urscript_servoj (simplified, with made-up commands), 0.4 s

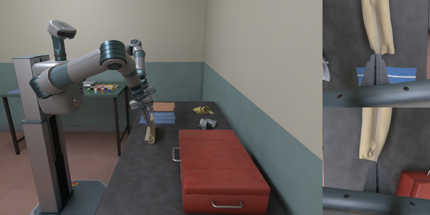R joints 115 21 -125 120 -101 56 11, 565 -67 121, 29 5 -96, 96 0 29, 2. L joints 115 33 -126 125 -103 58 3, 562 147 128, 29 -5 -96, -96 0 -29, 2. Torso joints 658. Base. Camera 685 -1274 625, -4 95 -31, 100 4 -1
right: servoj([2.0052, 0.3583, -2.1836, 2.0971, -1.7653, 0.9719, 0.1859])
right: rq_move(251)
left: servoj([2.0128, 0.5802, -2.1915, 2.1789, -1.7995, 1.0059, 0.0514])
left: rq_move(251)
set_torso([0.658])
set_base([0.000, 0.000, 0.0000])

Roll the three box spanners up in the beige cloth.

right: servoj([1.9630, 0.3407, -2.1978, 2.2460, -1.9881, 1.0372, 0.4378])
right: rq_move(255)
left: servoj([1.9657, 0.5832, -2.2099, 2.3422, -2.0263, 1.0704, 0.2873])
left: rq_move(255)
set_base([0.000, 0.000, -0.0002])
